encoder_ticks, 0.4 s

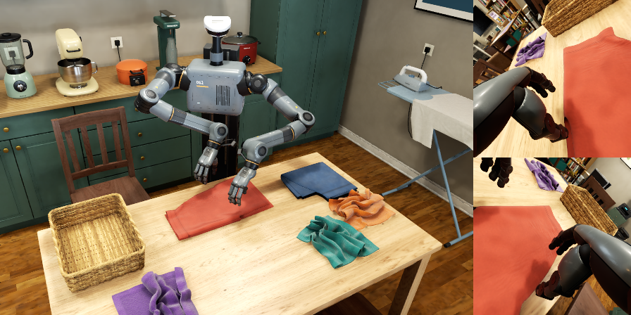R joints 85 29 -105 121 46 -92 143, 435 34 861, 1 -1 -100, 92 -40 1, 71, tips 17 3 123, 28 90 125, 6 90 124, -16 90 121. L joints 24 60 -41 115 44 -54 26, 566 193 866, 1 0 -100, -88 47 -1, 71, tips 16 -3 124, 28 -90 125, 6 -90 124, -16 -90 121. Torso joints 656. Base. Camera 1935 328 1915, -85 -9 -53, -13 99 3
3017,2378,851,3428,2569,999,3671,71,17,3,123,28,90,125,6,90,124,-16,90,121,2320,2733,1581,3361,2548,1436,2346,71,16,-3,124,28,-90,125,6,-90,124,-16,-90,121,656,0,0,2048

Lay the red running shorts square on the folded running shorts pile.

2983,2294,902,3349,2646,912,3763,71,17,3,123,28,90,125,6,90,124,-17,91,121,2363,2727,1552,3317,2653,1475,2193,70,16,-3,123,28,-90,125,6,-90,124,-17,-90,121,656,0,0,2048
